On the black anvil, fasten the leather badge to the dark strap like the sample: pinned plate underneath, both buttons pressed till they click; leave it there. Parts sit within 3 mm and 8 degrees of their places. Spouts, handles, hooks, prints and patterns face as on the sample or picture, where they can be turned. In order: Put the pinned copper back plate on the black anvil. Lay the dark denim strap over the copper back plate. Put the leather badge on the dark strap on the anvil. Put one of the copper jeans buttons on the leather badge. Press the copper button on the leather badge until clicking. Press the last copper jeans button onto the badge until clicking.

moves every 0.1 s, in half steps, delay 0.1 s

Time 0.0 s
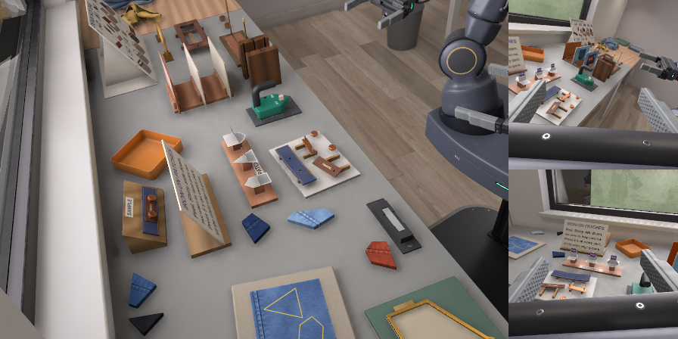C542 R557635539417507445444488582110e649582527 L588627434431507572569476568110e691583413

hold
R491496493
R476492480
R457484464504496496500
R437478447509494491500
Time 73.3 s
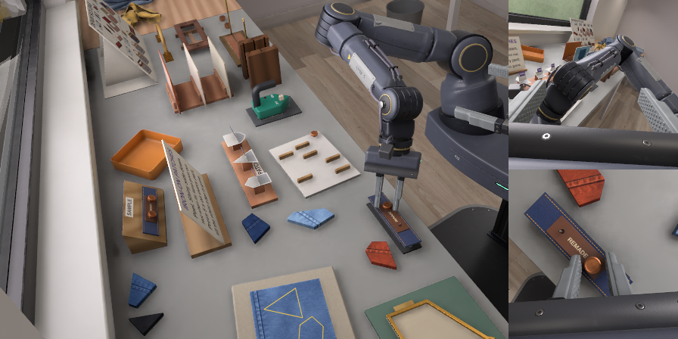C542 R552698430485591462407500537028e540633527 L588627434431507572569476568110e691583413

hold
hold
hold
hold
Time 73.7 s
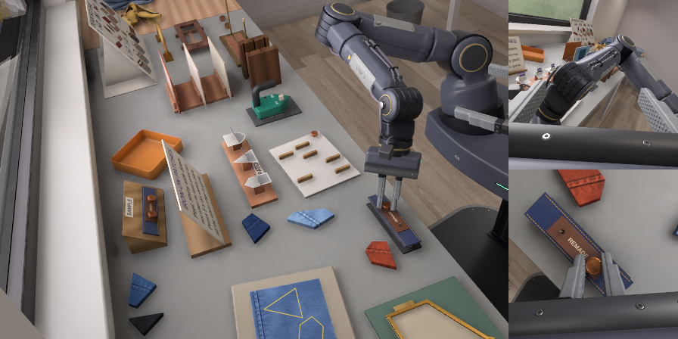C542 R552698430485591463407500538018e539633527 L588627434431507572569476568110e691583413

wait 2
R502496502
R502494500
Re498506500
hold
R500500502
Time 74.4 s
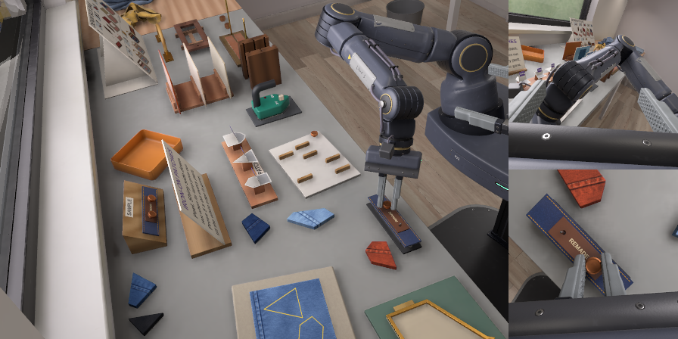C542 R552697430485591462407500537018e539633527 L588628434431507572569476568110e691583413

hold
R500496502
R502488500
R502480498
R497478486
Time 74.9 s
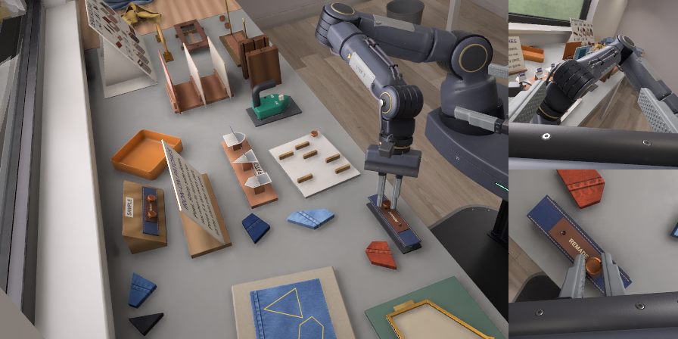C542 R552696430485591462407500538018e540633527 L588627434431507572569476568110e691583413

R490480477
R490488475
R494496480
R497500488
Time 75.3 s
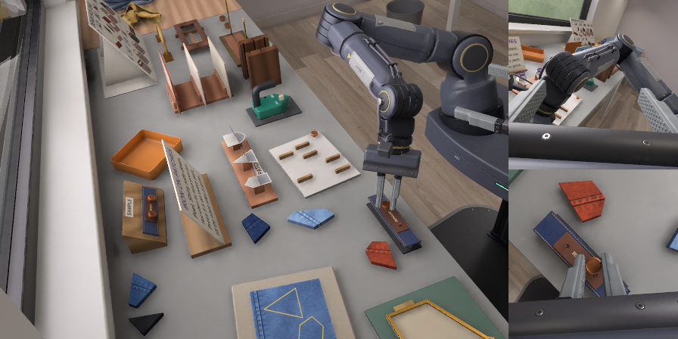C542 R550693426485592463407500537018e540632524 L588627434431507572569476568110e691583413

hold
hold
hold
R508500517
R513502529
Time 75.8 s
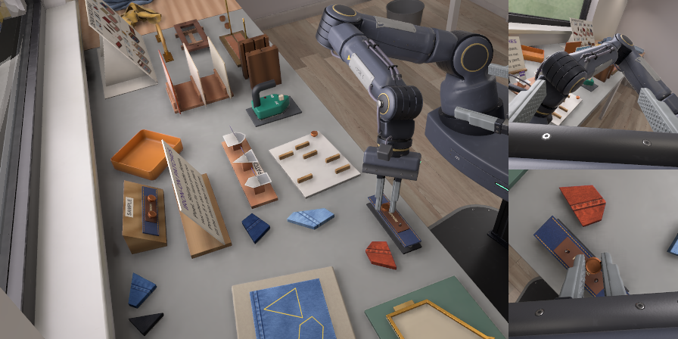C542 R550693425485591462407500537018e540632522 L588627434431507572569476568110e691583413

R513508531e498504526
R510514521
R505516512
R503516506
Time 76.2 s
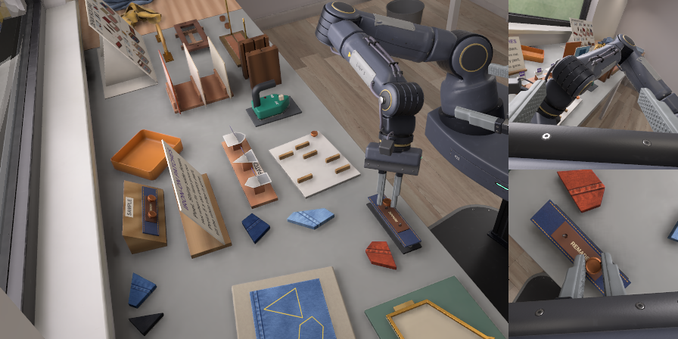C542 R552695430485591462407500537018e540632527 L588627434431507572569476568110e691583413

R502514502
R502514500
R500514498
R500516498
